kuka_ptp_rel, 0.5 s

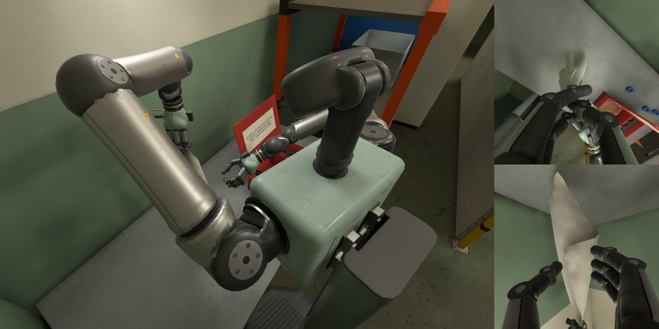R joints 82 58 -111 126 -6 -2 -21, 469 -9 322, 27 86 -44, -95 30 0, 44, tips 0 -32 145, 23 30 147, 0 30 146, -23 30 147. L joints 142 16 -129 95 -66 47 -59, 535 118 515, 0 1 -100, 76 -65 -1, 0, tips 0 -6 140, 23 12 140, 0 -16 151, -23 6 140. Torso joints 889. Base. Camera -103 337 1016, 57 -45 -69, -63 -78 -1

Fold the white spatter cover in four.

R: PTP_REL {A1 -0.25, A2 -1.67, A3 0.35, A4 -1.56, A5 -0.20, A6 1.23, A7 0.02}
R: GRIP(43.7)
L: PTP_REL {A1 -0.17, A2 0.10, A3 -0.16, A4 0.44, A5 0.40, A6 -0.45, A7 -15.26}
SET_torso({t1 1.0})
